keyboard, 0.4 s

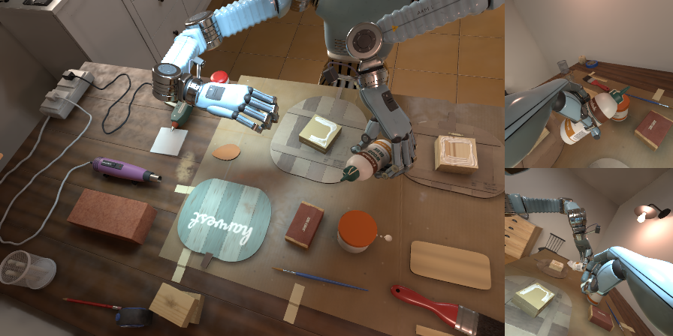R -63 581 468, 46 89 -1, 81 -42 -42, 7, tips 16 75 126, 26 97 127, 7 100 127, -11 93 122, -28 96 106. L 161 612 343, -40 90 -15, -60 -14 79, 57, tips 16 -51 129, 24 -123 128, 6 -124 127, -11 -124 122, -27 -121 106. Camera 774, -14 86 49, 99 16 0

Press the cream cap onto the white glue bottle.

R> d9 r48 s45 e2 l10 x7 L> a32 r6 w12 k6 e13 j7 x14
